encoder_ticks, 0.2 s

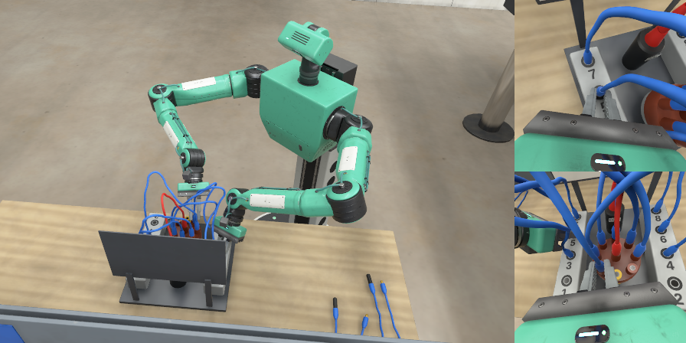R joints 82 35 -94 108 57 -44 35, 622 3 135, 45 56 -70, 77 -64 -1, 15. L joints 99 33 -118 109 51 -69 102, 643 158 85, 56 12 -82, 21 -98 0, 15. Torso joints 657. Base. Camera 1185 821 1219, -55 -51 -66, -71 71 4
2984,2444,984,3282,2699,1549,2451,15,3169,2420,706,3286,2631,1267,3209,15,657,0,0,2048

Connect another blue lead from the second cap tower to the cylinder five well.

2988,2446,984,3288,2704,1544,2451,0,3176,2420,709,3284,2652,1268,3198,0,656,0,0,2048
